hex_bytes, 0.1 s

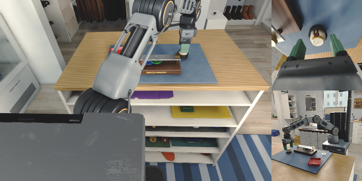R 224 425 769, 0 100 0, 11 0 99, 68. Base. Camera 503, -3 68 73, 100 5 0

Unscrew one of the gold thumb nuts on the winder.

81C78B7AF7FF7FDA535E2800800800
